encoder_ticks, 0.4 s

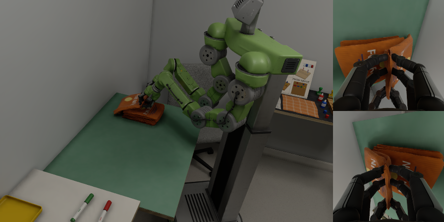R joints 51 -39 52 109 160 119 -60, 365 -413 131, 52 -9 -85, -77 38 -51, 2, tips 17 -10 145, 18 8 144, -18 9 145, -18 -10 145. L joints -59 9 42 62 141 99 -1, 419 -303 131, 38 -36 -85, 77 -38 51, 3, tips 19 11 145, 18 -8 143, -18 -8 144, -18 10 145. Torso joints 696. Base. Camera 657 1083 1001, -23 -81 -54, -97 20 10
2631,1603,2635,3293,3872,3398,1361,2,17,-10,145,18,8,144,-18,9,145,-18,-10,145,1372,2153,2524,2758,3651,3179,2036,3,19,11,145,18,-8,143,-18,-8,144,-18,10,145,696,0,0,2048

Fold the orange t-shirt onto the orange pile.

2655,1567,2618,3315,3883,3389,1340,0,19,17,129,18,-28,118,-18,-29,118,-18,28,119,1359,2113,2531,2783,3647,3192,2040,0,18,-16,129,18,27,119,-18,28,118,-18,-29,118,696,0,0,2048
